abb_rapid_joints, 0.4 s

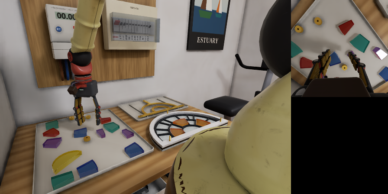R joints 8 31 32 78 -4 36 55, 663 -94 60, 3 -5 -100, -86 -50 0, 66. Torso joints 292. Base. Camera 92 251 361, 57 -76 -30, -80 -60 0
MoveAbsJ [7.5,31.0,32.4,78.2,-3.9,36.2,55.4], vmax, fine, tool0;
g_MoveTo 66.2;
Set_torso [292.3];
Set_base [0.0,0.0,0.0];

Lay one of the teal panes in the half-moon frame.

MoveAbsJ [0.3,44.4,24.4,62.6,-2.3,48.0,33.1], vmax, fine, tool0;
